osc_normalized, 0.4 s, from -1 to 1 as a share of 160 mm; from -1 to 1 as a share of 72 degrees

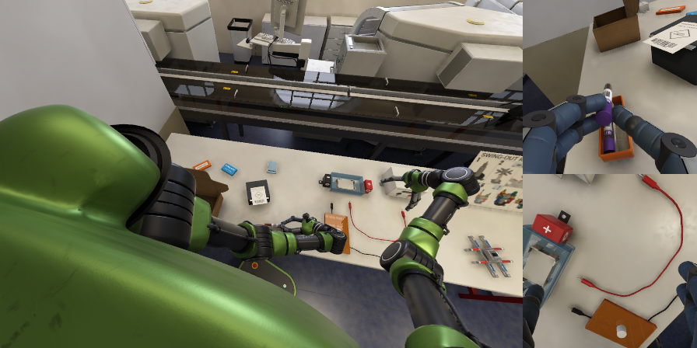R 696 -317 211, 0 0 -100, -54 -84 0, 126, tips 0 -75 146, 12 74 147, -12 74 147. L 344 58 90, -36 86 -36, 90 22 -37, 5, tips 0 9 145, 12 -12 146, -12 -14 146. Base. Camera 94 33 931, 45 27 -85, 52 -86 0

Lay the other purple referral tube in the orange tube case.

[0.000, 0.000, 0.000, 0.000, 0.000, 0.000, -1.00, 0.000, 0.000, 0.000, 0.000, 0.000, 0.000, 0.000, 0.000, 0.000, -0.006, 0.018, -0.183, 0.000, 0.000, 0.000, 1.00, 0.000, 0.000, 0.000, 0.000, 0.000, 0.000, 0.000, 0.000, 0.000, 0.000, 0.000, 0.000]
